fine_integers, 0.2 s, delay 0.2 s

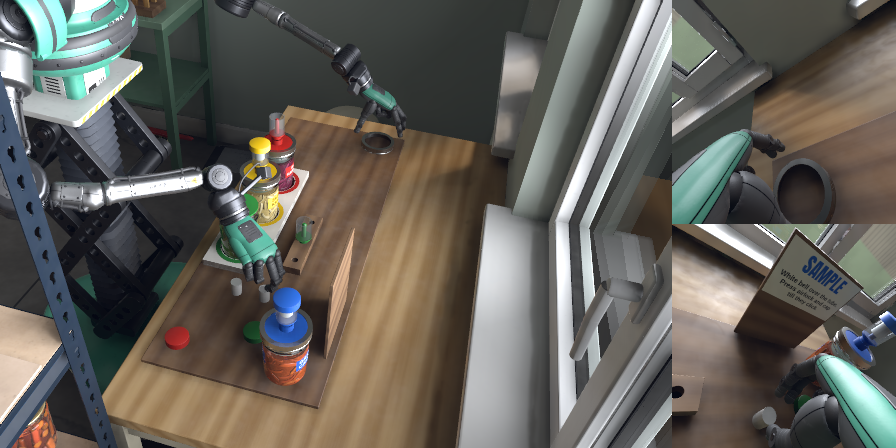R 513 -270 69, 5 -2 -100, 87 -50 6, 31, tips 15 24 124, 23 69 125, 6 70 125, -10 40 66, -21 40 59. L 620 362 58, 0 0 -100, -97 -25 0, 96, tips 15 12 123, 24 -105 124, 6 -106 126, -10 -40 66, -22 -39 59. Base. Camera 806 -1079 963, -14 74 -65, 97 25 7
51270,-26960,6938,26778,15506,495,3063,1472,2407,12425,2332,6942,12520,636,6999,12509,-990,3997,6592,-2115,3955,5943,61983,36218,5771,-24868,19161,-28,9600,1479,1229,12289,2376,-10544,12426,626,-10609,12557,-969,-3993,6603,-2153,-3946,5923,0,0,0

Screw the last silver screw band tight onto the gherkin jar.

51343,-26979,4983,26778,15506,495,3083,1484,2386,12428,2329,6946,12518,630,6917,12504,-993,3990,6580,-2177,3963,5897,61986,36221,5767,-24868,19162,-30,9600,1492,1245,12330,2373,-10561,12420,630,-10626,12555,-974,-3992,6590,-2134,-3943,5896,-3,-2,1
